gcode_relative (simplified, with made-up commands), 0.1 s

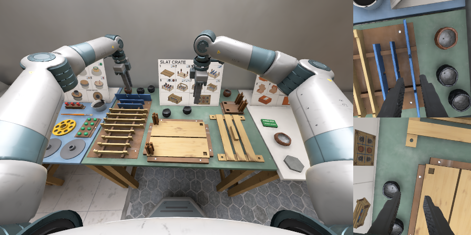R 625 -103 178, 0 0 -100, -100 3 0, 44. L 810 316 123, 0 0 -100, 100 -3 0, 30. Base. Head 0 49. Camera 136 0 584, 66 0 -75, 0 -100 0

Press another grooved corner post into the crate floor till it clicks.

T1 G91 G1 X5.0 Y-23.6 Z0.0
